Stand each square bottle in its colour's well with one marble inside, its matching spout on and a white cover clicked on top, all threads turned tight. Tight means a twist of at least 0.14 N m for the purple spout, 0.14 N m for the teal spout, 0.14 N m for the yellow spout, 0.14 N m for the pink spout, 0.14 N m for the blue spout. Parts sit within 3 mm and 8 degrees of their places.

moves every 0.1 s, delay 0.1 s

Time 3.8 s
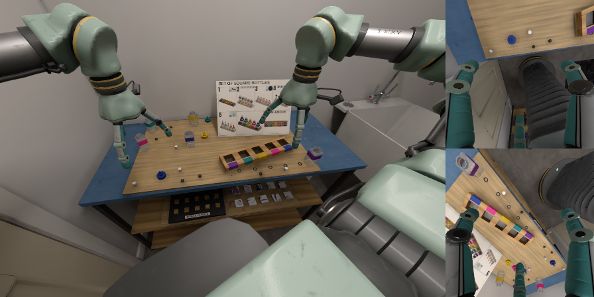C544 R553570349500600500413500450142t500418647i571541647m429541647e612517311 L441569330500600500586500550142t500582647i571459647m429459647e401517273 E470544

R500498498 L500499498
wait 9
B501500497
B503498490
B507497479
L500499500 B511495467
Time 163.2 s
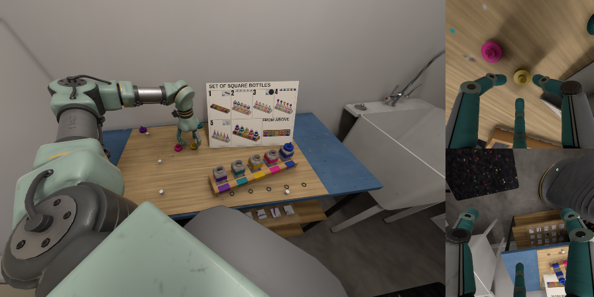C547 R631569240500600500416500554142t500418647i571541647m429541647e626516169 L464624378501600500518500598050t500533646i529483646m471483646e407548339 E532547

L501520504500500501500
L501522503
L500519501
L500514500
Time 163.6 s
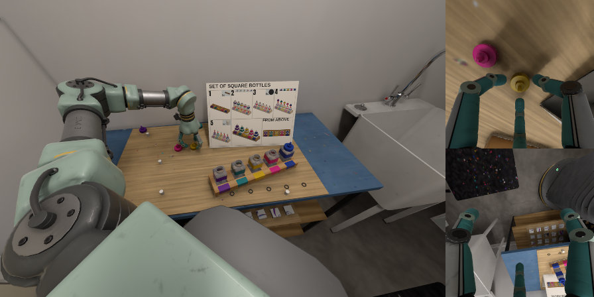C547 R631569240500600500416500554142t500418647i571541647m429541647e626516169 L464630380500600500518500598050t500533646i529483646m471483646e409550340 E532547

L500508499
hold
hold
hold
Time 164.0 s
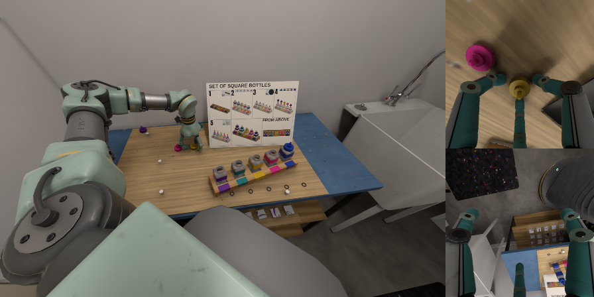C547 R631569240500600500416500554142t500418647i571541647m429541647e626516169 L464633380500600500518500598050t500533646i529483646m471483646e410552341 E532547

hold
Lt500493500i494504500m507504500
Lt500499500i499501500m502501500
Lt500495499i493504498m507504498
Lt500496500i497502500m504502500
Lt500497501
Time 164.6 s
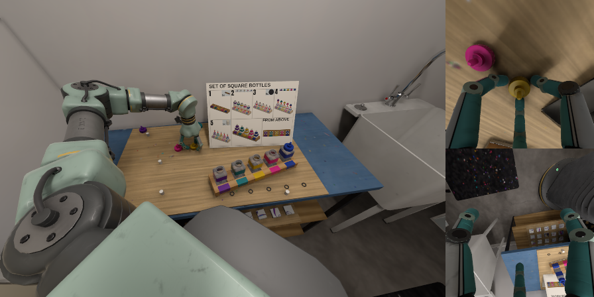C547 R631569240500600500416500554142t500418647i571541647m429541647e626516169 L464633380500600500518500598040t500529646i524485645m476486646e410552341 E532547

Lt500497501i499501501m502501501
Lt500497501i497502501
Lt500499500i499501500
Lt500494497i493504497m508505496
Lt500489495i487508494m514508493
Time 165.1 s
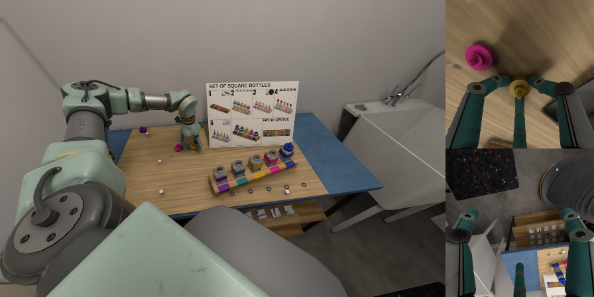C547 R631569240500600500416500554142t500418647i571541647m429541647e626516169 L464633380500600500518500598035t500526647i523487647m478487647e410552341 E532547

Lt500487495i485509493m516509492
hold
L500494499
L500485499
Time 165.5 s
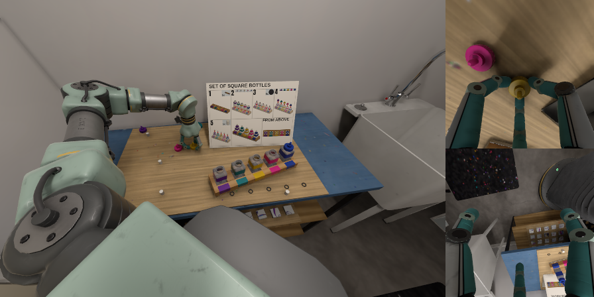C547 R631569240500600500416500554142t500418647i571541647m429541647e626516169 L464633380500600500518500598032t500524646i521487646m480488645e410552341 E532547

L503473498501496499500
L508464494502491498500
L519457488503483497500
L533452479503476496500e507482503
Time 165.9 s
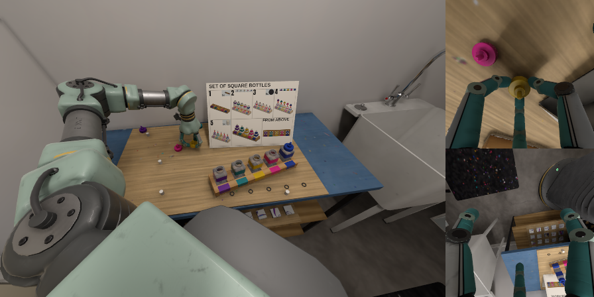C547 R631569240500600500416500554142t500418647i571541647m429541647e626516169 L465627379500600501515499599032t500524646i521487646m480488645e409550340 E532547

L547452472503472496500
L557454466503472496500
L563459462502474496500
L566463460502477496500
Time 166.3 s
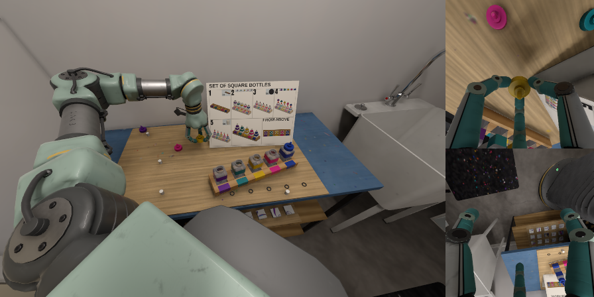C547 R631569240500600500416500554142t500418647i571541647m429541647e626516170 L478613373504600505489496599032t500524646i521487646m480488645e412544341 E532547

L568467459501479495500
L569470458501480495500
L570474457501480495500
L571478456501479495500
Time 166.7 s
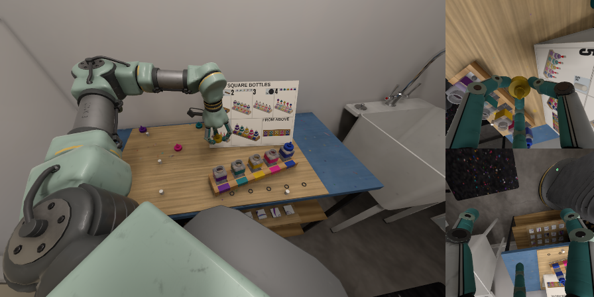C547 R631569240500600500416500554142t500418647i571541647m429541647e625516170 L501601359507599509463495593032t500524646i521487646m480488645e429539349 E532547

L571486457501475494500
L569496458501470492500i485508493m514509494e570502512
L559509464500469491500e562510508
L544520473500472491500
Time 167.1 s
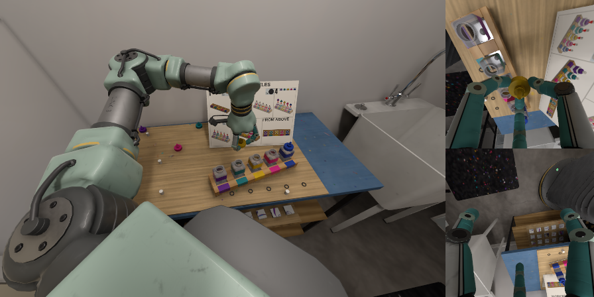C547 R631569240500600500416500554142t500418647i571541647m429541647e625516170 L523597346510599513439496579032t500524646i521487646m480488646e451538353 E532547

L526522483500479493500
L512516491
hold
Lt500493497i491506496m510505496
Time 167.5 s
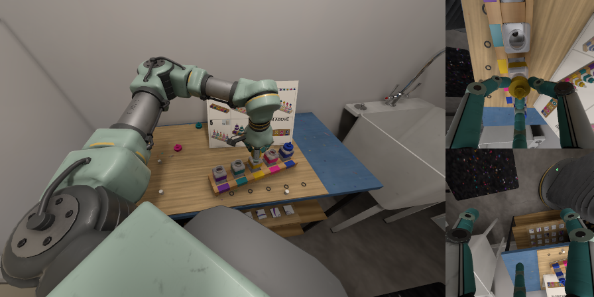C547 R631569240500600500416500554142t500418647i571541647m429541647e625516169 L532603341514598515423501564032t500524646i521487646m480489646e458543354 E532547

hold
hold
Lt500492497
hold
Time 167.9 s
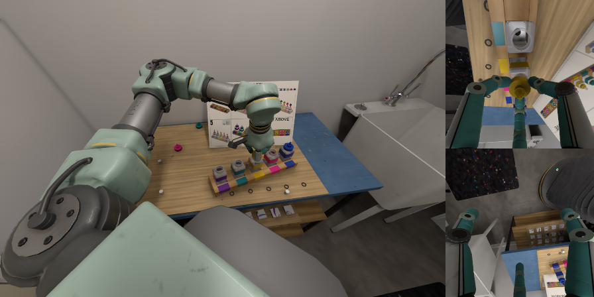C547 R631569240500600500416500554142t500418647i571541647m429541647e625516169 L533604341514598516423501563032t500525646i521488646m480488646e458543354 E532547

L498499500
L497499501
hold
hold
Lt500491496i489506495m510506495
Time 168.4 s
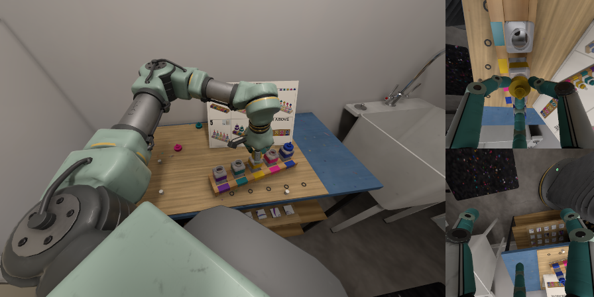C547 R631569240500600500416500554142t500418647i571541647m429541647e625516169 L533604341514598516423501563032t500525646i521488646m480488646e457543354 E532547

Lm511507495
hold
Li489507495
L499500500
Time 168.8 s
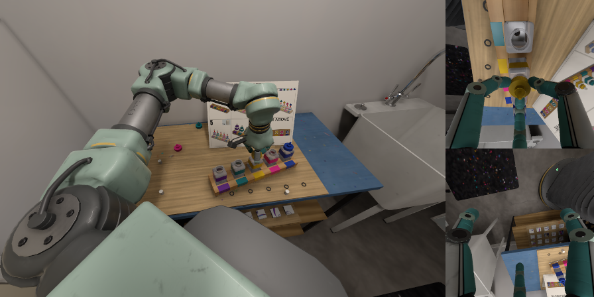C547 R631569240500600500416500554142t500418647i571541647m429541647e625516169 L532604341514598516423501563032t500525646i521487646m479489646e457543354 E532547

L499503500
L499505500
L499506500499499500500
L499504501
L500503502
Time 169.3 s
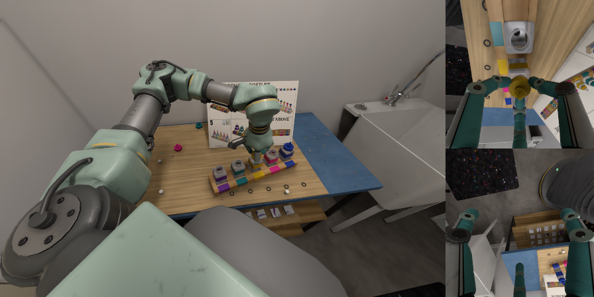C547 R631569240500600500416500554142t500418647i571541647m429541647e625516169 L533605341514598515422501563032t500525646i521488646m479489646e457544354 E532547

L501501502498500501500
L502500502497500503500
L502500502493501506500
L502501502491500509500
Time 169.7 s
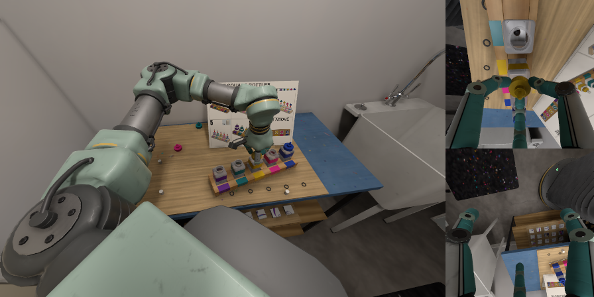C547 R631569240500600500416500554142t500418647i571541647m429541647e625516169 L533606342512598513422501563032t500525646i521488646m479489646e459545354 E532547

L501502502489500510500
L500503502490500510500
L499503501493500507500
L498504500
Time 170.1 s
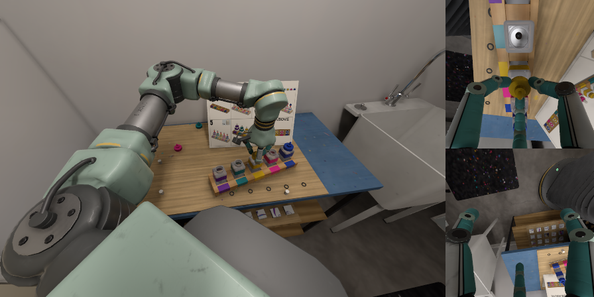C547 R631569240500600500416500554142t500418647i571541647m429541647e625516169 L534607342502600502422500563032t500525646i521488646m479489646e464544354 E532547

hold
hold
Lt500490496i487508494m513507494
Lt500489496i486509493m515508494
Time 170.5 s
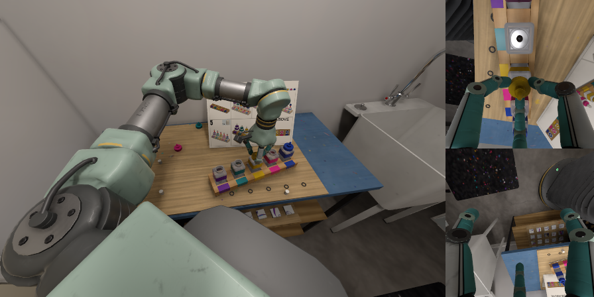C547 R631569240500600500416500554142t500418647i571541647m429541647e625516170 L534608342500600500422500563032t500524646i521488645m480489646e464544354 E532547

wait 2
L498501499500504500500t500486494i482511491m518510491
L498501499500520500500t500481492i477514487m523513487
L498501499499538500500t500481491i476514486m524513486
L499500499499553500500
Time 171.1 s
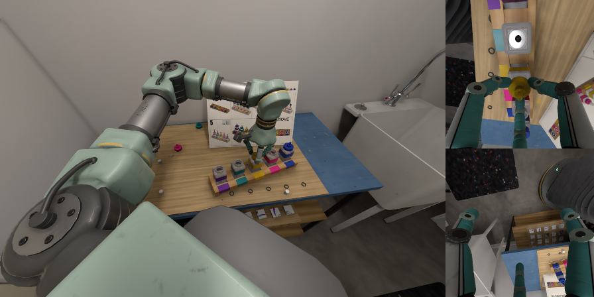C547 R631569240500600500416500554142t500418647i571541647m429541647e625516170 L533608342500600500432500574031t500524645i520487645m480489646e464544354 E532547

L499500499499560500500i477515486
L499500500500562499500
L498500500500562499500i477516486
L498500500500562499500
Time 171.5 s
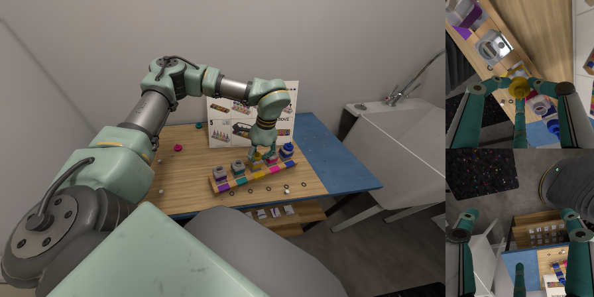C547 R631569240500600500416500554142t500418647i571541647m429541647e625516170 L534608342500600500482500598031t500523645i520487645m480489645e465541353 E532547

L498500500500562500500
L499499500500563500500t500485494i480514489m521510490
L499499500500562500500t500483492i478515486m524511487
L499500500500562499500t500482492i477516486m525511486
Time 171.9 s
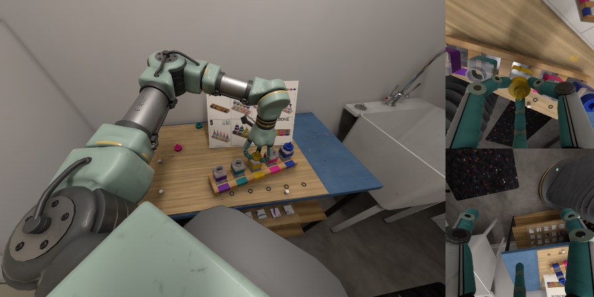C547 R631569240500600500416500554142t500418647i571541647m429541647e625516170 L533608342500600500546500589031t500524645i521487645m480489646e465538353 E532547

L498500500500562499500t500485493i480514488m522509489
L498499500500562499500t500488495i484512491m518507492
L498499500500562500500t500486494i481513489m520509490
L499500500500562500500t500483493i479515487m522511488
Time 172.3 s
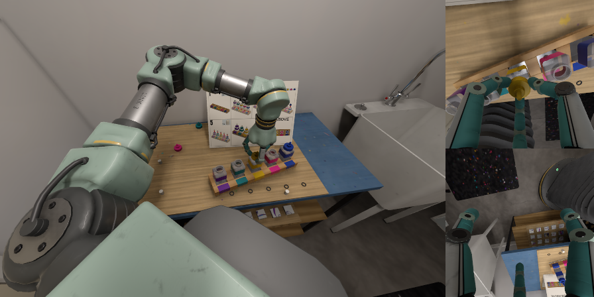C547 R631569240500600500416500554142t500418647i571541647m429541647e625516170 L533608342500600500591500542031t500524645i521487645m480489646e465535352 E532547

L499500500500563500500t500481491i476516485m525512486
L499500500500563500500t500484493i480514488m521510489
L499499500500563499500t500482492i477515486m523511487
L499499500500562499500m525512487
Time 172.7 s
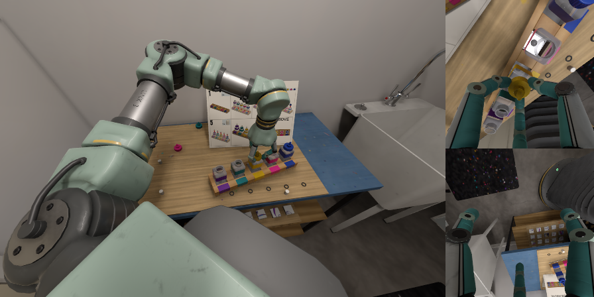C547 R631569240500600500416500554142t500418647i571541647m429541647e625516170 L533608342500600500597500476031t500524645i521488645m480489645e466532352 E532547

L499499500500562499500
L499500500500562500500
L499500500500562500500t500488495i483512491m517507492
L499500500500562500500t500485494i481513489m519508490
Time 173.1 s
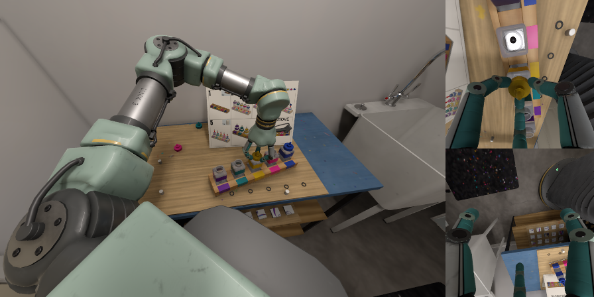C547 R631569240500600500416500554142t500418647i571541647m429541647e625516170 L534608342500600499562500422031t500524645i521488645m481489645e466530351 E532547

L499500500500562499500t500483493i478514487m522510488
L498500500500562499500t500481491i476515485m525512486
L499500499500562499500
L499500499500562499500m524511487
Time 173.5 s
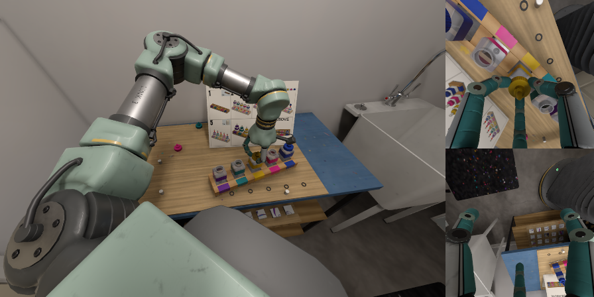C547 R631569240500600500416500554142t500418647i571541647m429541647e625516170 L533608342500600499493499400031t500524645i521488645m481489645e467528351 E532547

L499499499500551500500t500481492
L499499500500533500500
hold
Lt500485493i480514488m521509489
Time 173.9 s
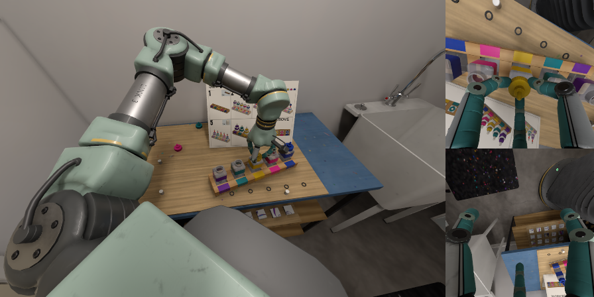C547 R631569240500600500416500554142t500418647i571541647m429541647e625516170 L533608342499600500451499413031t500524646i521488645m481489645e467526350 E532547

Lt500488495i483512491m517507492
hold
Li484511492m516507493
Lt500494498i492505497m508503497
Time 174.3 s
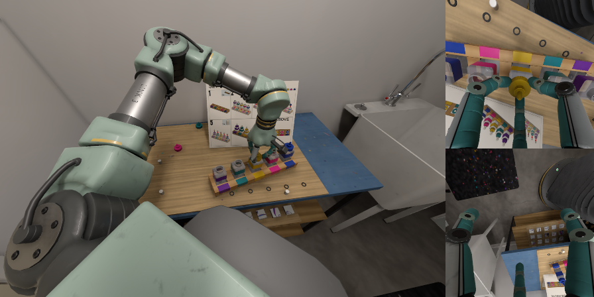C547 R631569240500600500416500554142t500418647i571541647m429541647e625516170 L534608342499600500450499414034t500525646i522487646m479488646e467526350 E532547

Lt500499500i499500500m501500500
Lt500501500i501499500m499499500
Lt500503500i502499500m498499500
hold
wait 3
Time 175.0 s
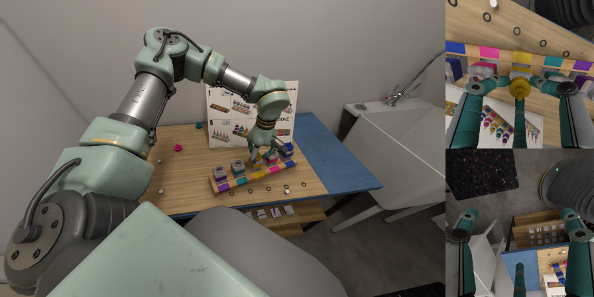C547 R631569240500600500416500554142t500418647i571541647m429541647e625516169 L533608342499600500450499414038t500528646i524486646m478487646e467526350 E532547

L498498499500485500500t500499500
L499499499500462500500
L499499499500440500500
L499499499501427500500
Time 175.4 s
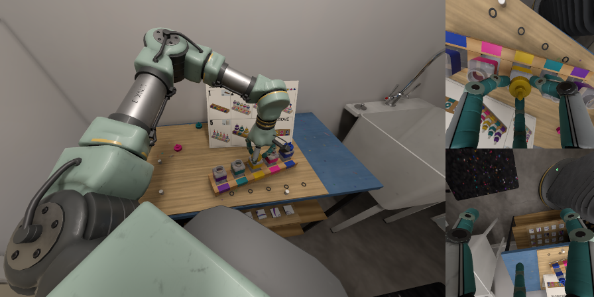C547 R631569240500600500416500554142t500418647i571541647m429541647e625516169 L533608342499600499468499405037t500527646i524486646m478487646e467527350 E532547

L499498500501422500500m498499500
L498498500501420500500t500501500
L498499499500419500500
L498499500500419500500
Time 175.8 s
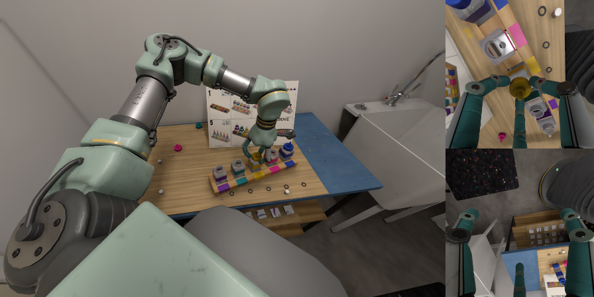C547 R631569240500600500416500554142t500418647i571541647m429541647e625516169 L533608342500600500557500418039t500528646i524486646m476486646e466530351 E532547

L499499499500419500500t500501500i501499500m499499500
L499498500500419500500t500501500
L499498499500419500500i502499501
L499498499500419500500t500501501m499499501
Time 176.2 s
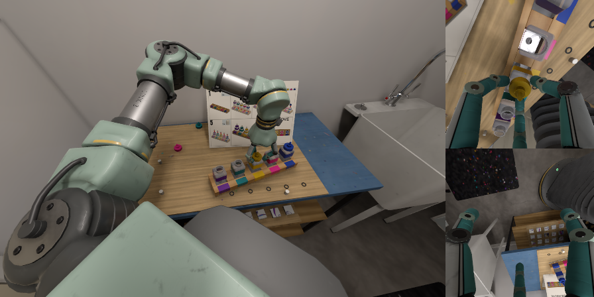C547 R631569240500600500416500554142t500418647i571541647m429541647e625516169 L534608342500600499598500479041t500529646i525486646m475486646e466532352 E532547

L499499499500420500500
L499499500500420501500
L498499500500419501500
L498498500500419501500
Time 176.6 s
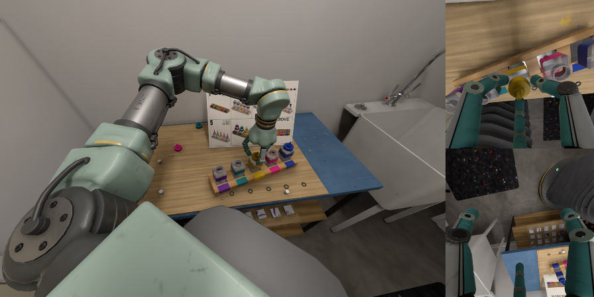C547 R631569240500600500416500554142t500418647i571541647m429541647e625516169 L534608342500600499573500568043t500530647i526485647m474485647e465537353 E532547

L498498499501419501500
L499498499501419500500
L499498499501419500500
L499499499500419500500
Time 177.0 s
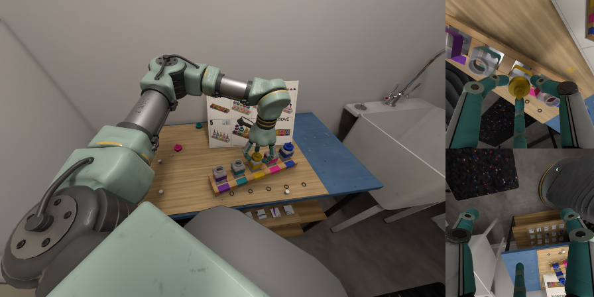C547 R631569240500600500416500554142t500418647i571541647m429541647e625516169 L534608342500600500495500600043t500530647i526485647m474485647e464542353 E532547

L498499500500419500500
L499499500500420500500e501514501
L499499500500434500500
L499498500500458500500
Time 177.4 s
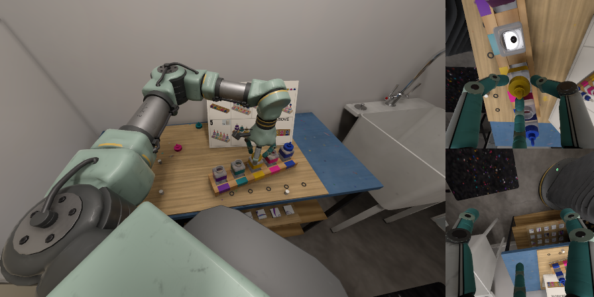C547 R631569240500600500416500554142t500418647i571541647m429541647e625516169 L534607342500600500422500563043t500530647i526485647m474485647e464546354 E532547

hold
L499499499500493500500
hold
hold
